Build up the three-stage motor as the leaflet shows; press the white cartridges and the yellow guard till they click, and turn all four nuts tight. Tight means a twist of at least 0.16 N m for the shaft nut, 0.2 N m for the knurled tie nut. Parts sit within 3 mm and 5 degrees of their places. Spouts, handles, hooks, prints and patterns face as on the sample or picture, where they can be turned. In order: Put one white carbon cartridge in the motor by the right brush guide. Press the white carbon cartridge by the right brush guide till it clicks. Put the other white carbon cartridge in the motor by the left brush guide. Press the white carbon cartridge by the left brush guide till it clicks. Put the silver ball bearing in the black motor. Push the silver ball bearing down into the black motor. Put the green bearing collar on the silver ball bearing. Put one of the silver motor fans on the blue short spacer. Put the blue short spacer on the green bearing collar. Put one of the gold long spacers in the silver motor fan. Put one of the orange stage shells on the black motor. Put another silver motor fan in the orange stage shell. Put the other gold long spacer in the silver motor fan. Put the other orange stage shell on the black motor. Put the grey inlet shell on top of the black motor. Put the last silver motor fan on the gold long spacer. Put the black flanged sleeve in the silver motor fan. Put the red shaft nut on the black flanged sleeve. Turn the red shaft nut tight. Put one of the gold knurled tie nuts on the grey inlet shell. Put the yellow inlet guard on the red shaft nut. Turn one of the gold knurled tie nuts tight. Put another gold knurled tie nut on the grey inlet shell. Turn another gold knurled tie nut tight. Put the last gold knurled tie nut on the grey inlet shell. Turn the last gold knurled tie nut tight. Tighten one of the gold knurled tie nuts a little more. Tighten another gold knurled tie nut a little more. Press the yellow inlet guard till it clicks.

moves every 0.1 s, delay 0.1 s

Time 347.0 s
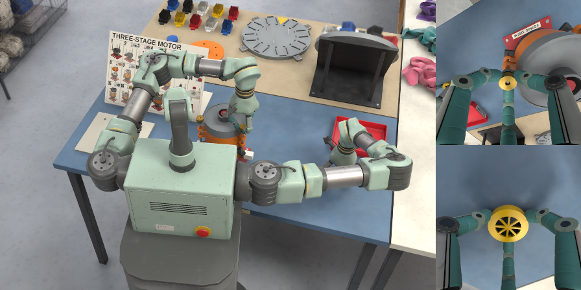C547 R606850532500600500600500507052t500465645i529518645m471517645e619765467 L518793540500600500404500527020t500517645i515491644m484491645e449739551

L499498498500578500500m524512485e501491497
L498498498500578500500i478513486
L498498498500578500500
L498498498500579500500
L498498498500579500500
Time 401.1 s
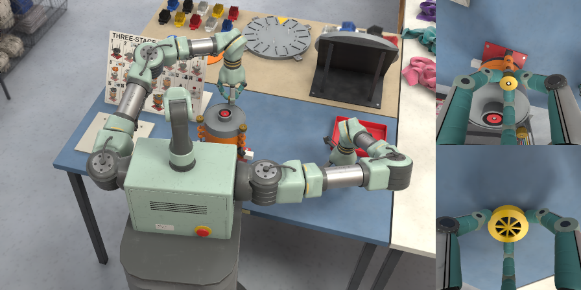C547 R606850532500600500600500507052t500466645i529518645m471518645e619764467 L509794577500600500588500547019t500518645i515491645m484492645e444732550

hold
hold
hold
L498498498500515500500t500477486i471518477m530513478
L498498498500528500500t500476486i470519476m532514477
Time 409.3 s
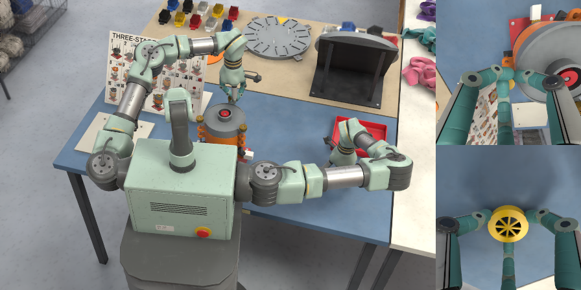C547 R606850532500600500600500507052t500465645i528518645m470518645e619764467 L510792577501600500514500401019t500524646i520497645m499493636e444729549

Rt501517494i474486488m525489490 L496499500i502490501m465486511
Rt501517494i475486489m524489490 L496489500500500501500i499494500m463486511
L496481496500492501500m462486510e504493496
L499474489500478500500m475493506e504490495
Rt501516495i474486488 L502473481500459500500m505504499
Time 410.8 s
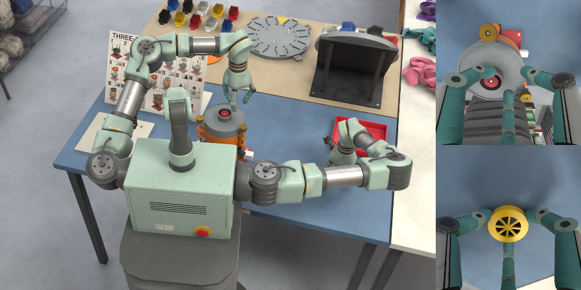C547 R606850532500600500600500507052t500465646i528518645m470518645e619764467 L513784560500600500593500538042t500529647i525485646m475486647e444724547

Rt501516495m524490491 L504499475500423500500e506508502
L504500475500424500500e507509502
L504499475500423499500
L504500475500424499500
Rt501516495i475485489 L504500475500423500500
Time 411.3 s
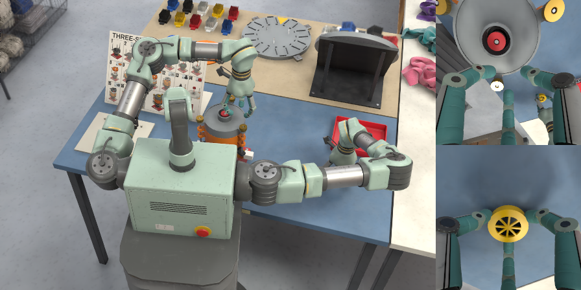C547 R606850532500600500600500507052t500465646i528518645m470518645e619764467 L516784550500600500512500599042t500529647i525485646m475486647e445726547

L504501476500427500500
L504504478500433500500
L503510483500448500500
L501517489500468500500
L499521495
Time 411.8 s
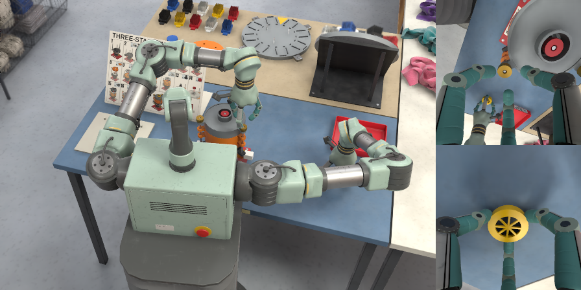C547 R606850532500600500600500507052t500465646i529518645m471518645e619764467 L518786541500600500421500562042t500529647i525485646m475486647e448730548

L498522498
L498518499
hold
hold
hold
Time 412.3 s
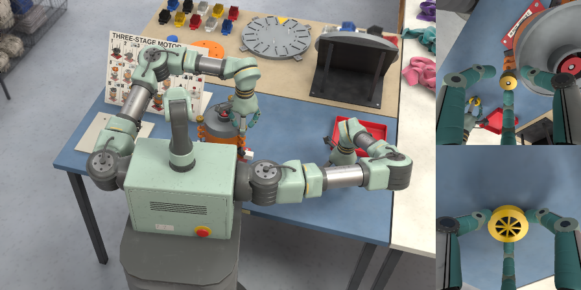C547 R606850532500600500600500507052t500465646i529518645m471518645e619764467 L518794540500600500417500556042t500529647i525485646m475486647e448735549

hold
Rt501516495i475487489m523490491
L499499499
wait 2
Rt501516495i475486489 L500498498500501500500t500491500i493504501m508504500
L500498498500502500500t500487500i490506501m511506500
L500498499500504500500t500488500i490506500m511506500
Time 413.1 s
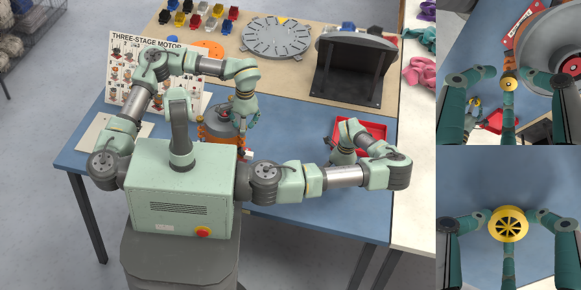C547 R606850532500600500600500507052t500465646i529518645m471518645e619764467 L518794540500600500417500556035t500525647i523487647m478487647e448735549

L500499499500506499500t500496499i495503498m505503498
L499499499500514499500t500490494i489506493m513507492
L499499498500523500500t500482490i480511487m522513485
L499498499500540500500t500483491i483510489m520511487
L499498499500554500500t500485493i486510491m519511489
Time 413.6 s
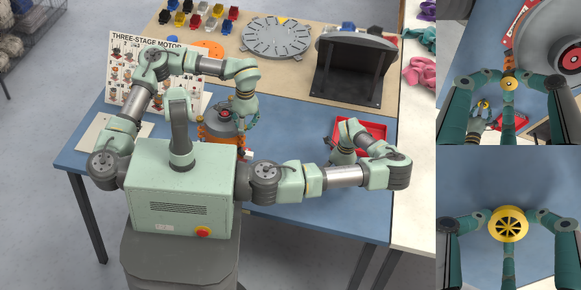C547 R606850532500600500600500507052t500465646i529518645m471518645e619764467 L518794540500600500429500570021t500519646i514490645m484491646e449734549

L500498499500565500500t500482491i484513490m522511487
L500497498500570500500t500480489i483516488m525510485
L501497498499572499500t500477487i483519486m530509482
L502498498499573499500i486519488m532508481
L505498497499574498500i484514487m534512481
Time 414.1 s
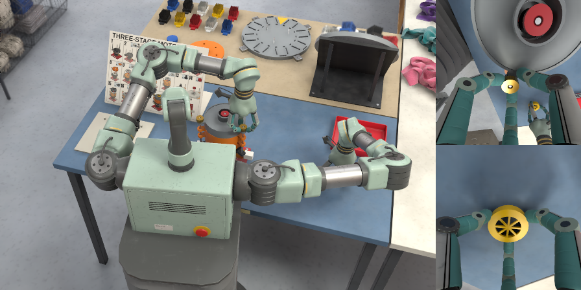C547 R606849532500600500600500507052t500465646i529518645m471518645e619764467 L516794541498600500506500600024t500522647i508492643m475493647e449730548

L509498496499575498500m537514479e503498498
L512497492499577498500t500477488i491502494m541516478e504499498
L514496488498577498500t500480489i496499498
L514494483498578498500t500484491i500498501
L515494479497578498500t500484491i500500501m525520482
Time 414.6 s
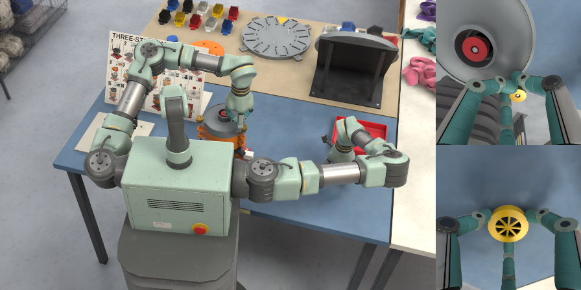C547 R605850534500600500600500507052t500465646i529518645m471518645e619765467 L514794546498600502585501552010t500512644i495503632m483488646e447728547

L514494476497578499500m531518481
L513494473497578499500i500502501
L508497482498576499500i497506499
L505497480498572500500t500493495
L502497478498554500500t500495496i501507500m532513481
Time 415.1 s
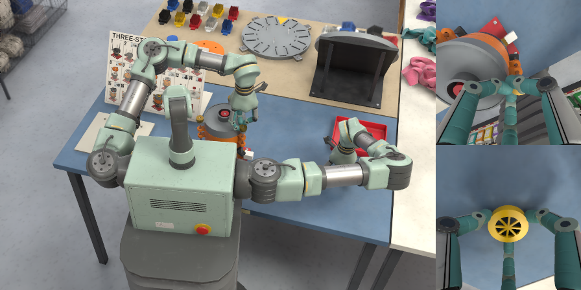C547 R607850533500600500600500507052t500465646i529518645m471518645e619764466 L518794545500600501589501455007t500503640i494495634m477494648e448726546

Lt500498498i504507501m533510483
Lt500504501i507507502m532507485
Lt500506503i509506504m530504488
Lt500508503i511506505m529503489
Lt500508504i512505506m527502490
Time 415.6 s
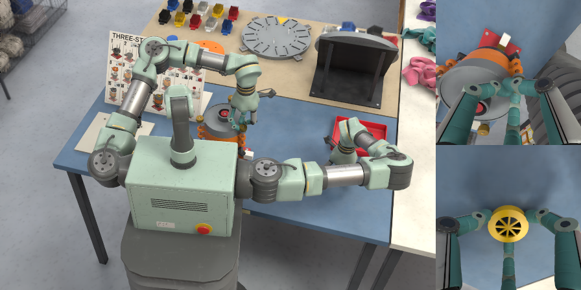C547 R607850533500600500600500507052t500466646i529518645m471518645e619764466 L519794545501600501568501427010t500499638i492492634m473498647e449725546

Lt500510505i511500507m523505491
Lt500518507i517496509m515500495
L496498479498501501500t500527508i526491511m504494498
Lt500530508i529490511m499492499
L496495479t500534510m500490500
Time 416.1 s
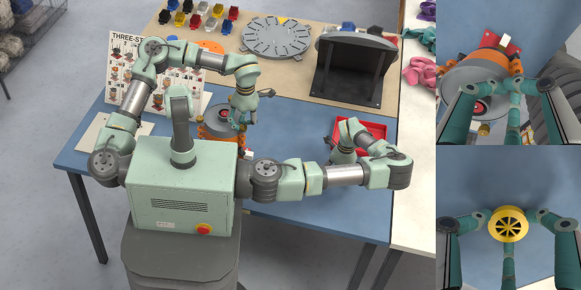C547 R607850533500600500600500507052t500465646i529518645m471518645e619764466 L520793545501600502568500427017t500502636i510486643m471497646e448725546

L494492479t500539512i515500503m501490500
L492491480498502502500t500540511m502493499
L493490488t500532506m503495500
L497490501t500499500m502498500
L500495505t500487499
